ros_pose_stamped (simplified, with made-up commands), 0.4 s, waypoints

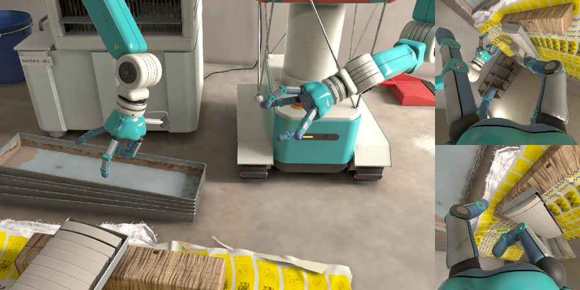R 487 -489 256, 15 -30 -94, 95 -22 22, 83, tips 0 -48 123, -17 0 79, 0 48 123, -97 0 108. L 439 -149 340, 31 -87 -37, 2 40 -92, 71, tips 0 43 123, 93 0 111, 0 -42 123, -94 0 110. Camera 1181 -248 767, -83 -3 -55, -3 100 0
right_pose: {position: {x: 0.4873, y: -0.4890, z: 0.2563}, orientation: {x: 0.780, y: 0.602, z: -0.034, w: 0.166}}
right_gripper: {position: 0.0828}
right_thumb: {thumb_x: 0.0000, thumb_y: -0.0481, thumb_z: 0.1229}
right_index: {index_x: -0.0172, index_y: 0.0000, index_z: 0.0792}
right_middle: {middle_x: 0.0000, middle_y: 0.0481, middle_z: 0.1231}
right_ring: {ring_x: -0.0966, ring_y: 0.0000, ring_z: 0.1075}
left_pose: {position: {x: 0.4394, y: -0.1489, z: 0.3397}, orientation: {x: -0.079, y: 0.824, z: -0.544, w: 0.136}}
left_gripper: {position: 0.0707}
left_thumb: {thumb_x: 0.0000, thumb_y: 0.0426, thumb_z: 0.1228}
left_index: {index_x: 0.0933, index_y: 0.0000, index_z: 0.1112}
left_middle: {middle_x: 0.0000, middle_y: -0.0416, middle_z: 0.1230}
left_ring: {ring_x: -0.0945, ring_y: 0.0000, ring_z: 0.1101}

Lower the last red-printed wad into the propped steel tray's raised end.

finished: true
